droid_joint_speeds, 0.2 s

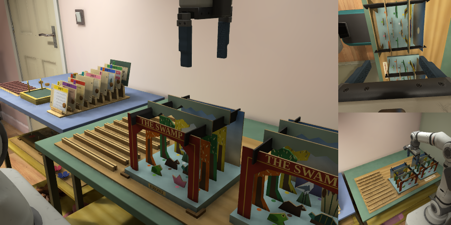R joints 8 6 109 0 65 -100, 489 -59 318, 1 0 -100, 100 3 1, 110. Torso joints 475. Base. Camera 21 -421 411, 67 66 -34, 70 -71 -1

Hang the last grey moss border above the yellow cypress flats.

done
